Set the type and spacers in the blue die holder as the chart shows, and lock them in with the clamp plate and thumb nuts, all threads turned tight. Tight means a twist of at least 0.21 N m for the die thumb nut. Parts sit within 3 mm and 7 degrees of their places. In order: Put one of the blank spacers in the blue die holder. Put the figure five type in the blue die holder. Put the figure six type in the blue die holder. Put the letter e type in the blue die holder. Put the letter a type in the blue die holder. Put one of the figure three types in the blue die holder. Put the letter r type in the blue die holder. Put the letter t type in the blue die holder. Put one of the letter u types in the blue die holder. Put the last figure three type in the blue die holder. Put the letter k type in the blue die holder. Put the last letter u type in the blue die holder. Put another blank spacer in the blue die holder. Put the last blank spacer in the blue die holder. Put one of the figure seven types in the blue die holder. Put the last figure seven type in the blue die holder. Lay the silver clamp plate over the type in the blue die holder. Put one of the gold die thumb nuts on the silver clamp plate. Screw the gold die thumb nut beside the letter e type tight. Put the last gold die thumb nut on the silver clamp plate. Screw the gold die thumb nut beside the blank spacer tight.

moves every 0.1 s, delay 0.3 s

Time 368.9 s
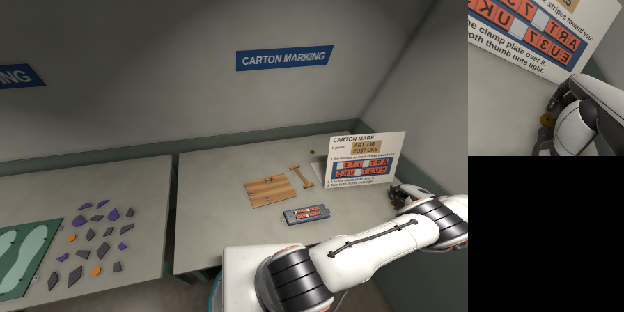C547 R711708354500600502518498598023t524535655i524597656m509562605r486558594l470555584e620604289

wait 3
Rt501505500i501495500
hold
hold
Rt500502500i500495500
hold
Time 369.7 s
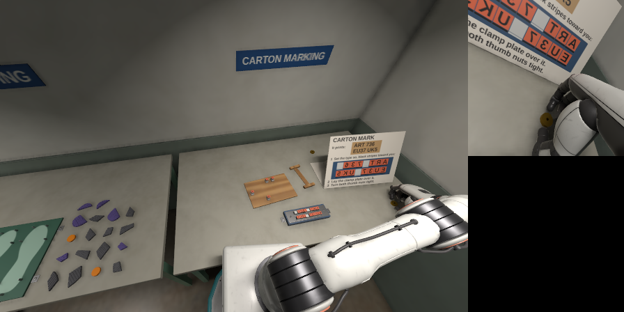C548 R711708354500600502518498598022t524536655i524597656m509562605r486558594l470555584e620604289

Rt500502500i500495500
Rt500503500i500495500
hold
Rt500499500i500499500
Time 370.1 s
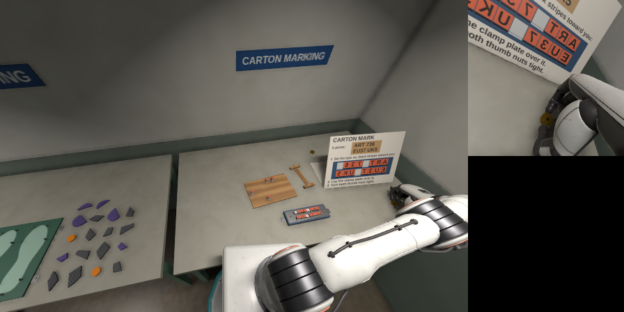C548 R711708354500600502518498598014t524541655i525591656m509562605r486558594l470555584e620604289

Rt500502498i500498498m500500497r500500497l500501498
Rm500500495r500500496l501501496
R498500500t501505499i501496499r500500496
R498500500t500504499m500500495r500500496l501501496
R499500500m500500496r500500496l501501497
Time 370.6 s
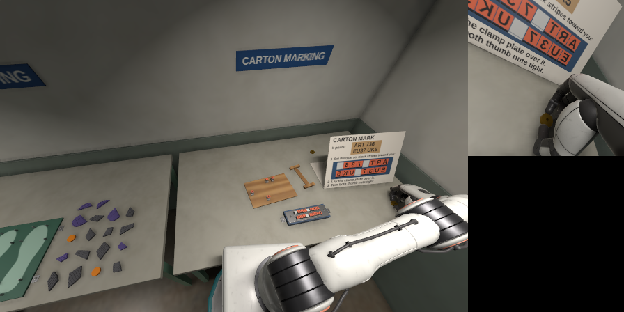C548 R711708354500600502518498598012t524542654i525588656m509562603r486558592l470556583e620604289

Rm500500496r500501496l500501497
Rm500500496r500501496l500501497
hold
Rm500501497r500501497l500501497
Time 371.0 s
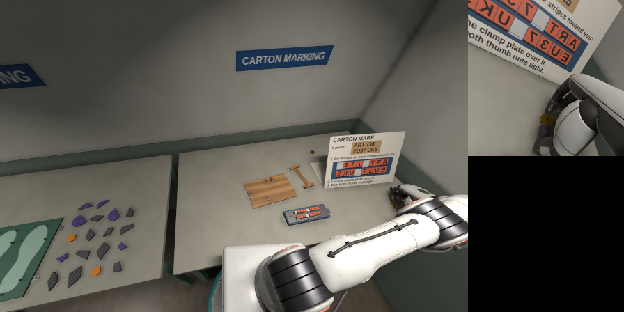C547 R711708354500600502518498598011t524542654i525587656m509562597r486557587l470557578e620604289

hold
Rm500501498r500502498
hold
hold
R499494499
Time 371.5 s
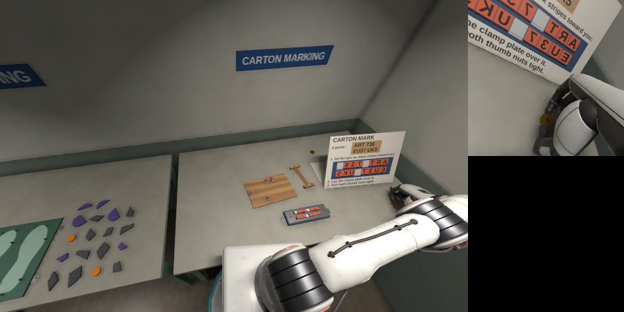C547 R711708354500600502518498598012t524542654i525587656m509563592r486559583l469558574e620604289

R497485499
R491473499500498499500
R482465498500494499500
R466467496500491500500
R451473495500488501500
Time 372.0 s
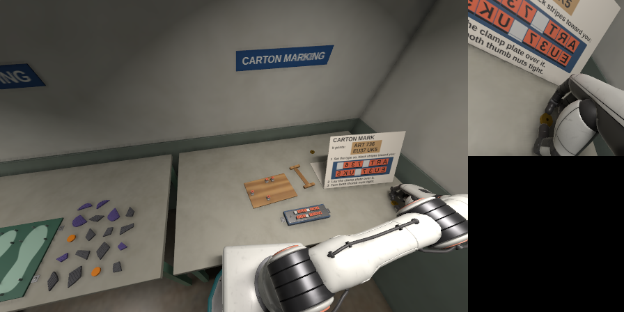C548 R710706353500600502518498598012t524542654i525588657m509563592r486560582l469558574e619601289

R442480494499486501500
R437484493499486502500
R435489493499486502500
R433492493499485502500
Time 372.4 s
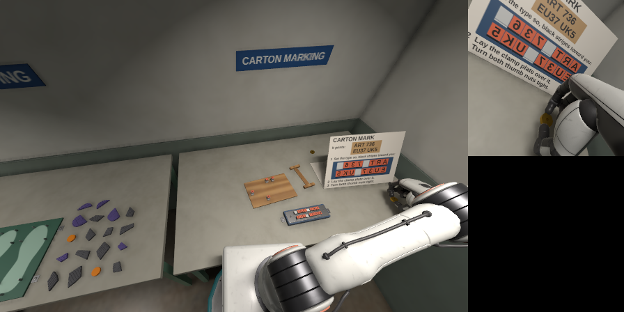C548 R697693352502600503506497600012t524543654i525588657m509563592r486560582l469558574e612581287

R434494493499486503500
R434496493499486503500
R433498493500486502500t501503499i500496498r499500499
R434500493500485502500
